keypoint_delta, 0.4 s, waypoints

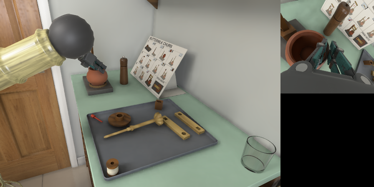R -225 377 1044, 56 68 47, 76 -20 -62, 12. Base. Camera 521, 1 46 89, 100 -3 0

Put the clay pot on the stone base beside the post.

R501501500480505515518496484 B500500500
